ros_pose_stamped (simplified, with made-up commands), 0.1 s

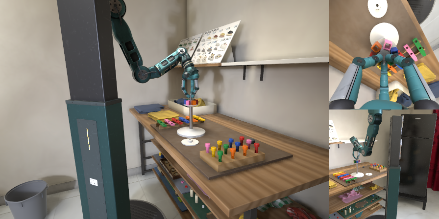R 300 -323 243, 0 0 -100, 44 90 0, 8, tips 0 -13 152, 10 6 152, -11 7 153. Base. Camera -741 -651 401, 88 42 -21, 43 -90 -3
pose: {position: {x: 0.2997, y: -0.3226, z: 0.2431}, orientation: {x: 0.225, y: 0.974, z: -0.002, w: 0.002}}
gripper: {position: 0.0082}
thumb: {thumb_x: 0.0000, thumb_y: -0.0125, thumb_z: 0.1523}
index: {index_x: 0.0101, index_y: 0.0058, index_z: 0.1523}
middle: {middle_x: -0.0113, middle_y: 0.0065, middle_z: 0.1530}
base: {forward: 0.0000, left: 0.0000, turn_left: 0.000}

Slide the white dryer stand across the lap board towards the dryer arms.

pose: {position: {x: 0.2988, y: -0.3221, z: 0.2423}, orientation: {x: 0.225, y: 0.974, z: -0.001, w: 0.001}}
gripper: {position: 0.0155}
thumb: {thumb_x: 0.0000, thumb_y: -0.0185, thumb_z: 0.1523}
index: {index_x: 0.0151, index_y: 0.0088, index_z: 0.1523}
middle: {middle_x: -0.0153, middle_y: 0.0085, middle_z: 0.1520}
base: {forward: 0.0001, left: 0.0000, turn_left: 0.000}
